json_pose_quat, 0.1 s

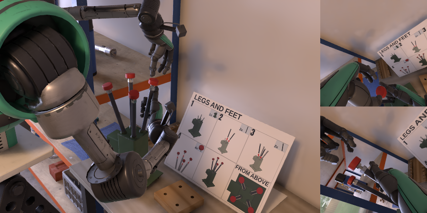R 486 42 317, -13 98 17, 98 15 -15, 0, tips 64 96 79, 22 58 87, 5 59 92, -12 55 86, -30 57 84. L 529 -19 427, -18 14 -97, -98 -15 15, 39, tips 15 -20 124, 23 -74 126, 6 -74 125, -10 -40 66, -21 -39 60. Base. Camera -284 -741 897, 66 58 -48, 66 -75 1
{"right": {"position": [0.486, 0.042, 0.317], "rotation": [0.612, -0.460, -0.449, -0.461], "gripper": 0.000, "thumb": [0.064, 0.096, 0.079], "index": [0.022, 0.058, 0.087], "middle": [0.005, 0.059, 0.092], "ring": [-0.012, 0.055, 0.086], "little": [-0.030, 0.057, 0.084]}, "left": {"position": [0.529, -0.019, 0.427], "rotation": [0.006, 0.750, -0.651, -0.112], "gripper": 0.039, "thumb": [0.015, -0.020, 0.124], "index": [0.023, -0.074, 0.126], "middle": [0.006, -0.074, 0.125], "ring": [-0.010, -0.040, 0.066], "little": [-0.021, -0.039, 0.060]}, "base": [0.000, 0.000, 0.000]}

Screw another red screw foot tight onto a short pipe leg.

{"right": {"position": [0.484, 0.043, 0.317], "rotation": [0.610, -0.460, -0.452, -0.461], "thumb": [0.064, 0.096, 0.080], "index": [0.022, 0.055, 0.082], "middle": [0.005, 0.053, 0.080], "ring": [-0.012, 0.049, 0.075], "little": [-0.030, 0.059, 0.085]}, "left": {"position": [0.528, -0.018, 0.425], "rotation": [0.005, 0.751, -0.652, -0.108], "gripper": 0.040, "thumb": [0.015, -0.019, 0.124], "ring": [-0.011, -0.040, 0.066], "little": [-0.021, -0.039, 0.059]}}
